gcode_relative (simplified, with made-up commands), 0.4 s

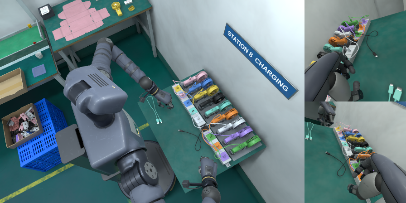R 330 -251 178, 1 26 -97, 65 74 20, 8, tips 15 31 125, 16 63 126, 6 44 74, -10 40 66, -21 39 59. L 339 145 105, -1 -17 -99, -66 75 -12, 10, tips 17 -29 106, 18 -64 108, 6 -44 74, -10 -40 66, -21 -39 60. Base. Camera 164 -349 1224, 9 46 -88, 89 -44 -14

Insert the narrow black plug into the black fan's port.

T2 G91 G1 X21.0 Y-46.3 Z-38.5 A4.5 B-1.2 C8.8 S9.9
